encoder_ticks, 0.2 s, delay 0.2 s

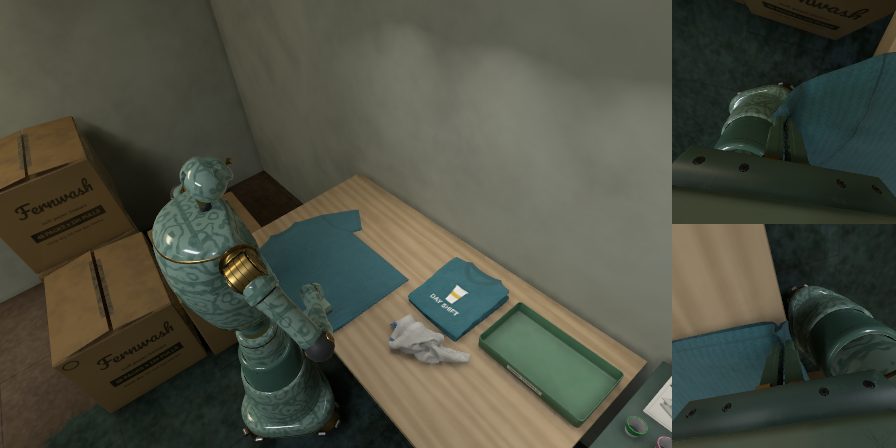R joints 22 43 -78 113 57 -92 6, 219 -176 43, -1 0 -100, -100 -7 1, 4. L joints -21 66 -56 125 29 -67 3, 63 304 43, -1 0 -100, 100 7 -1, 4. Torso joints 492. Base. Camera -46 -1101 1428, 31 68 -67, 84 -52 -14
2300,2535,1164,3339,2695,1002,2113,4,1806,2803,1412,3470,2382,1280,2087,4,492,0,0,2048

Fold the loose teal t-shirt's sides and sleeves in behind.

2269,2551,1151,3373,2659,1000,2142,5,1762,2805,1400,3475,2318,1292,2121,5,492,0,0,2048
